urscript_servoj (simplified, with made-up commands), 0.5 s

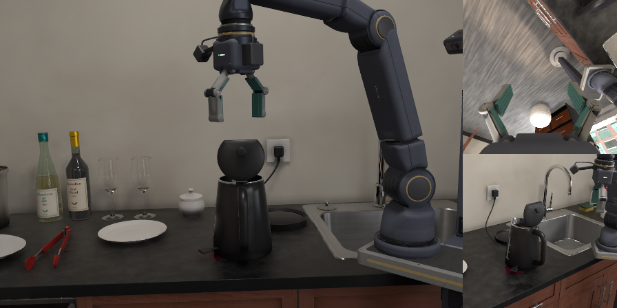R joints -50 11 19 71 -4 99 68, 271 341 376, 0 0 -100, 0 -100 0, 96. Camera -260 907 434, 69 -71 -15, -72 -69 -3
servoj([-0.8719, 0.1949, 0.3278, 1.2349, -0.0633, 1.7214, 1.1844])
rq_move(0)

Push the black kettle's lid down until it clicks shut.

servoj([-0.8266, 0.1503, 0.2934, 1.3213, -0.0641, 1.6750, 1.2001])
rq_move(106)
